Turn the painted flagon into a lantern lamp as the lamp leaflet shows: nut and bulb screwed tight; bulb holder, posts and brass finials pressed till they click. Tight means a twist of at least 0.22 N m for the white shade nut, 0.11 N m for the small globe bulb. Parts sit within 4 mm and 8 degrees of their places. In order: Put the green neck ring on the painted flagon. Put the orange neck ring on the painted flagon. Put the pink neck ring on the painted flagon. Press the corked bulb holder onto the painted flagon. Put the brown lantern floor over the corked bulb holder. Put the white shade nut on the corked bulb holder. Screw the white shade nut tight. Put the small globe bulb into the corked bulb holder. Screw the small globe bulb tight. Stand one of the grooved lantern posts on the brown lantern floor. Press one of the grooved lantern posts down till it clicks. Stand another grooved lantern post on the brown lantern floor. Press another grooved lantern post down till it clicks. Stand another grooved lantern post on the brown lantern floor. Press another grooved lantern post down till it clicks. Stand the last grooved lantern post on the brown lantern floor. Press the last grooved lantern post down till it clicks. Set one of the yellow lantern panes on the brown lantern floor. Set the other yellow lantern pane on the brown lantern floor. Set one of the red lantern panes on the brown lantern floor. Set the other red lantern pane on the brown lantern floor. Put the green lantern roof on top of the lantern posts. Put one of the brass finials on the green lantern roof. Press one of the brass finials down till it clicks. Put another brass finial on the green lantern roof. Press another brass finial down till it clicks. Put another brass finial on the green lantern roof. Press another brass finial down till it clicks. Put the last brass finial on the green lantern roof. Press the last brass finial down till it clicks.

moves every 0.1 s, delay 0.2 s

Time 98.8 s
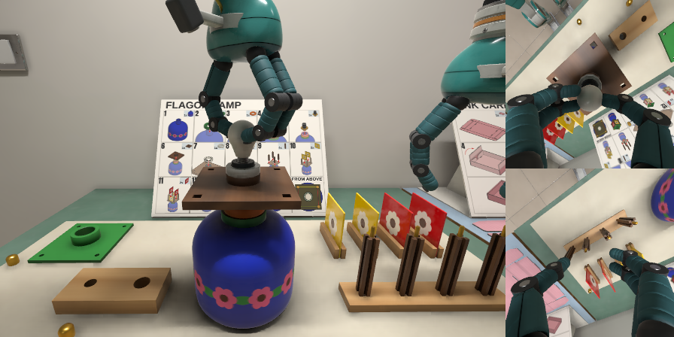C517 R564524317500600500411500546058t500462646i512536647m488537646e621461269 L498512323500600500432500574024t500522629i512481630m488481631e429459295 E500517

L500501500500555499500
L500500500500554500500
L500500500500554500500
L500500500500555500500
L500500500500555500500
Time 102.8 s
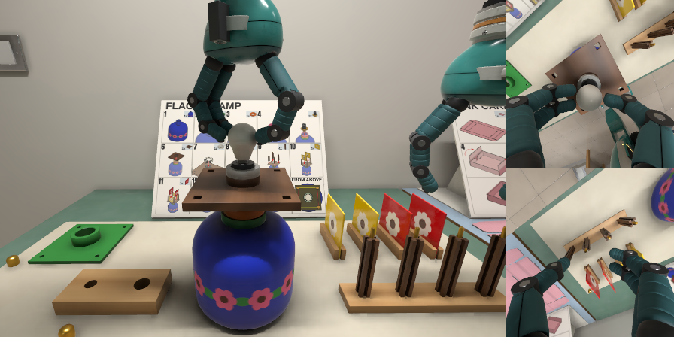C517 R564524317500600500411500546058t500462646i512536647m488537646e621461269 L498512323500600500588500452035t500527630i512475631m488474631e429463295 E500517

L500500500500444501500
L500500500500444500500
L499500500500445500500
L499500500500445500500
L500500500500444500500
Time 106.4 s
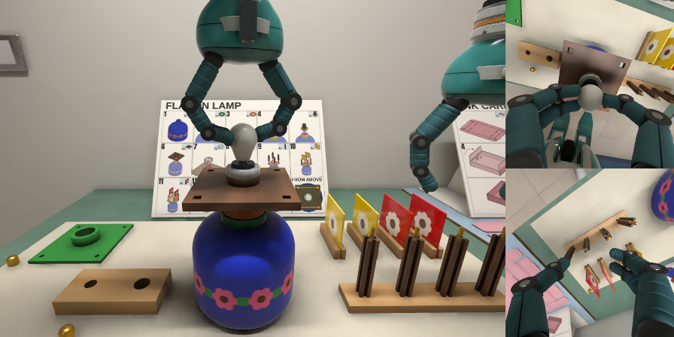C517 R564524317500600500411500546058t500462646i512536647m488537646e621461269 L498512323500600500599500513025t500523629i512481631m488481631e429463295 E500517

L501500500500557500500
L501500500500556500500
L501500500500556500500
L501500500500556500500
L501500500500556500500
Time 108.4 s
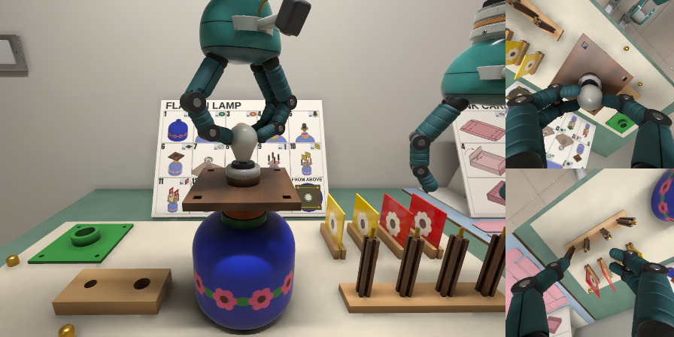C517 R564524317500600500411500546058t500462646i512536647m488537646e621461269 L498512323500600500425500434027t500524629i512480631m488480631e430465295 E500517

L499500500500444500500t500502500
L500500500500444500500
L500500500500444500500t500499500
L500500500500444501500
L500500500500444501500e500495500
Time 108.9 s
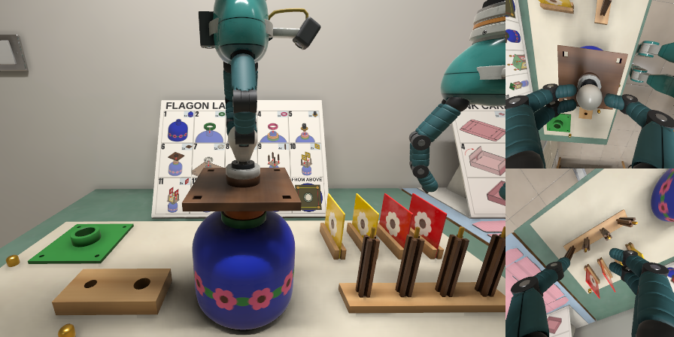C517 R564524317500600500411500546058t500462646i512536647m488537646e621461269 L498512323500600500519500402036t500528629i512475631m488475631e429465295 E500517

L500500500500444500500
L499500500500444500500
L500499500500444500500
L500500500500444500500
L500500500500444500500
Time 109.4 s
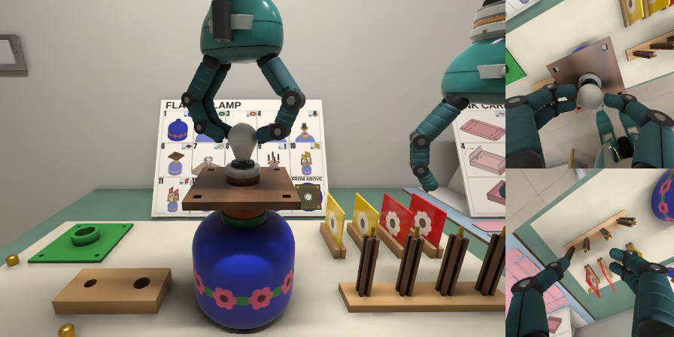C517 R564524317500600500411500546058t500462646i512536647m488537646e621461269 L498512323500600500594500467035t500527629i512475631m488474631e429463295 E500517

L500500500500444501500
L500500500500444501500
L500500500500444500500
L500500500500444500500
L500500500500444500500
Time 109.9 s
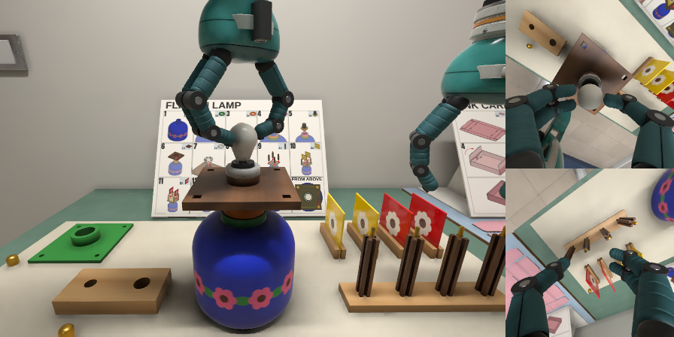C517 R564524317500600500411500546058t500462646i512536647m488537646e621461269 L498512323500600500576500565035t500527629i512475631m488474631e429462295 E500517

L500500500500444500500
L500500500500444500500
L500500500500444501500
L500500500500445501500
L500500500500448500500
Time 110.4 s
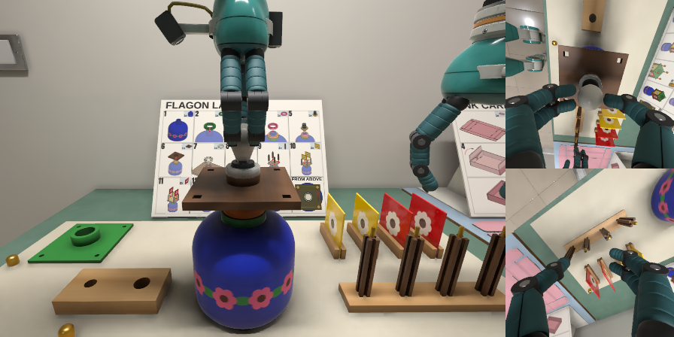C517 R564524317500600500411500546058t500462646i512536647m488537646e621461269 L498512323500600500482500598035t500527629i512475631m488474631e429461295 E500517

L500500500500467500500
L500500500500488500500
hold
hold
L500501500t500495500i500505499m500505499
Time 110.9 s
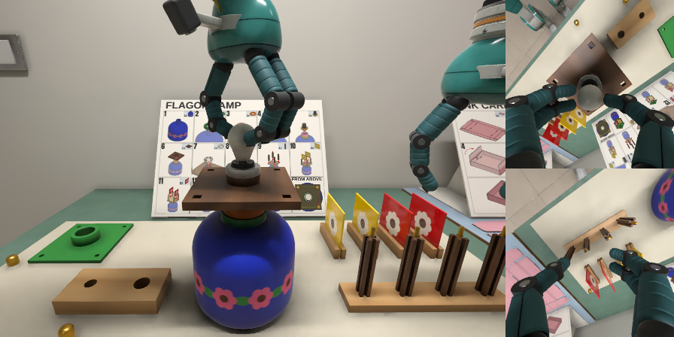C517 R564524317500600500411500546058t500462646i512536647m488537646e621461269 L498512323499600500429499570035t500527629i512475631m488474631e429460295 E500517

L500502500500501500500
L501501500500502500500t500495500i500505500m500505500
L501500500500502500500t500502500i500505500m500505500
L501500500500502500500i500505500m500505500
L500500500500506500500t500501500i500500499m500501500
L500501501500524500500t500495498i500502499m500502499
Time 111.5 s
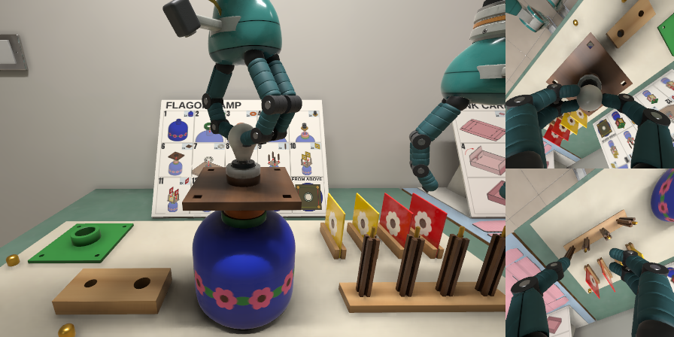C517 R564524317500600500411500546058t500462646i512536647m488537646e621461269 L498512323499600500431499572027t500524630i512480631m488480631e430460295 E500517

L499501501500544500500t500490496i500504497m500504497
L499501500499554500500t500489495i500508497m500507497
L500500500500556500500m500507497
L500500500500556499500t500489495i500510496m500509496
L500500500500556499500
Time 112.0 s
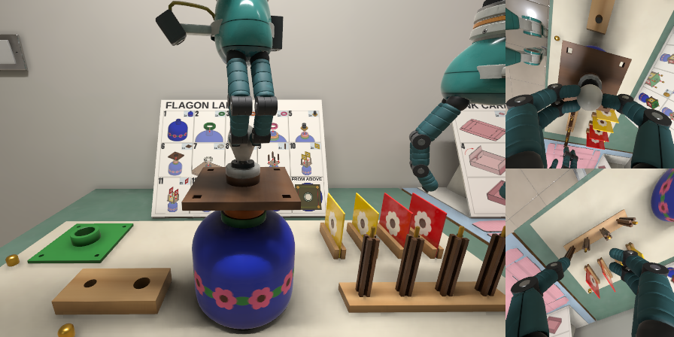C517 R564524317500600500411500546058t500462646i512536647m488537646e621461269 L498513323499600500489500599025t500523629i512480630m488481630e430461295 E500517

L500500500500556500500
L500500500500556500500t500489495
L500500501500556500500
L500500501500556499500
L500500501500556499500
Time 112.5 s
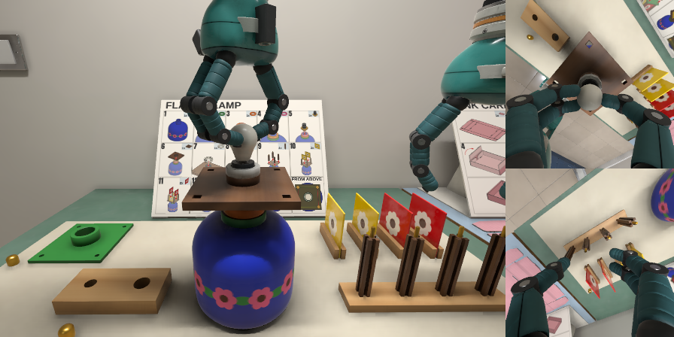C517 R564524317500600500411500546058t500462646i512536647m488537646e621461269 L498513323500600500581500559024t500522629i512480630m488481631e430463295 E500517

L500500501500556500500
L500500501500556500500
L500500501500555499500
L501500501500555499500
L501500501500556499500
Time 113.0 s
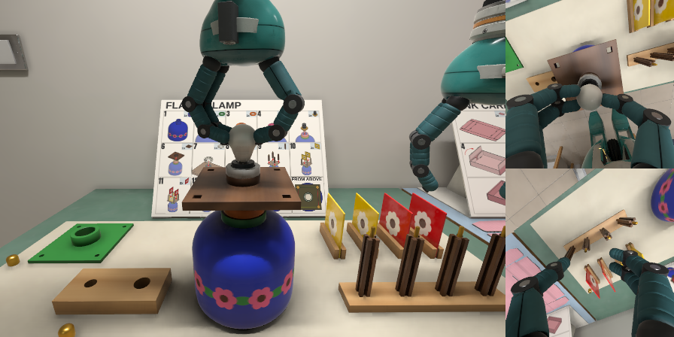C517 R564524317500600500411500546058t500462646i512536647m488537646e621461269 L498513323500600500592500460024t500522629i512480630m488481631e430464295 E500517

L501500501500556500500
L501500501500556500500
L501500500500556499500
L501500500500556499500
L501500500500557500500
